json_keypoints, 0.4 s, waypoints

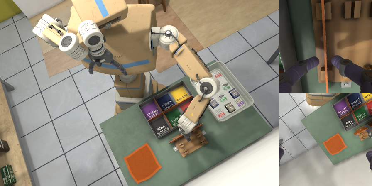R 254 44 618, 10 0 -100, 0 100 0, 126, tips 0 -74 146, 0 74 147. L 374 390 51, 0 0 -100, 83 56 0, 19, tips 0 18 146, 0 -18 146. Base. Camera 658 331 1440, -36 -16 -92, -10 99 -13
{"right": {"points": [242.3, 44.5, 737.5, 253.7, -28.7, 618.1, 253.8, 117.4, 618.0], "thumb": [0.0, -74.4, 146.1], "index": [0.0, 73.6, 146.7]}, "left": {"points": [373.9, 389.8, 171.1, 389.5, 400.8, 51.1, 357.5, 379.2, 51.2], "thumb": [0.0, 17.7, 146.4], "index": [0.0, -17.5, 146.1]}, "base": [0.0, 0.0, 0.000]}

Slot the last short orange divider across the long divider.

{"right": {"points": [243.2, 44.4, 737.3, 253.6, -28.7, 617.8, 253.8, 117.4, 617.7]}, "left": {"points": [374.0, 389.8, 171.3, 385.5, 398.0, 51.3, 361.6, 381.9, 51.3], "thumb": [0.0, 11.7, 146.4], "index": [0.0, -13.5, 147.1]}, "base": [0.0, 0.7, -0.001]}
